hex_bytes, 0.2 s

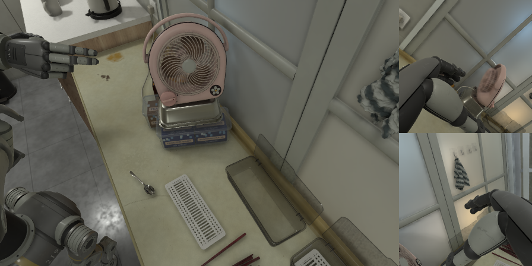R -244 266 424, 66 51 55, 73 -26 -63, 81, tips 13 -11 103, 20 89 104, 5 90 105, -8 33 56, -18 32 51. L -586 422 735, 77 1 -64, -64 2 -77, 81, tips 13 10 103, 18 -89 104, 3 -89 105, -11 -90 102, -24 -88 86. Camera 745, -4 77 63, 100 5 0

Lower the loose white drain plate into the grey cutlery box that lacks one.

7658368738C67407110008008008008008008008008008008008008007FB80D7FA800800800800800800000800800800800800800800800800800800800800800800
